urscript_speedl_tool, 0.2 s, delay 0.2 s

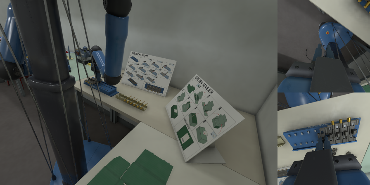R -283 470 996, 1 100 0, -83 0 56, 7. L -490 458 884, 0 100 0, 97 0 -24, 17. Base. Camera 547, 5 49 87, 100 -9 0

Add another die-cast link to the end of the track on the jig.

speedl(in_tool([-0.005, 0.001, 0.017, 0.00, 0.00, 0.00]), a=5) # right
rq_move(254) # right
speedl(in_tool([0.000, 0.000, 0.000, 0.00, 0.00, 0.00]), a=5) # left
rq_move(209) # left
set_base([0.000, 0.000, 0.00])
